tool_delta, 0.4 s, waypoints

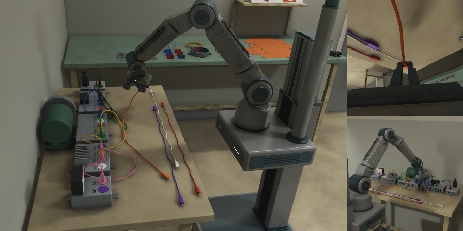R -114 689 1526, 10 82 56, -91 -15 38, 11. Base. Camera 1580, 2 48 88, 100 -5 0

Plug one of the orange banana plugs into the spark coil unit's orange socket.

R474525436502527525489 B500500500
